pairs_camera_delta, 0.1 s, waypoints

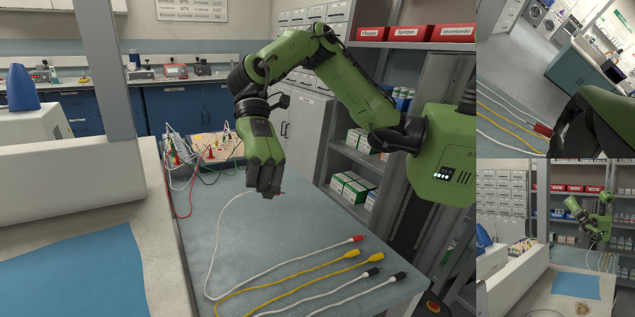R 41 67 429, -11 94 32, 26 34 -90, 0, tips 18 37 106, 19 53 107, 7 45 63, -10 43 56. Base. Camera 411, 1 -89 -45

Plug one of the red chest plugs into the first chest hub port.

position x=+0 y=+0 z=+1 rotation rx=+0.0 ry=+0.0 rz=+0.1 thumb thumb_x=+1 thumb_y=+6 thumb_z=-3 index index_x=+1 index_y=-5 index_z=-4 middle middle_x=+0 middle_y=-1 middle_z=+1 ring ring_x=+0 ring_y=+0 ring_z=+0 | base forward=+0 left=+0 turn_left=-3.7
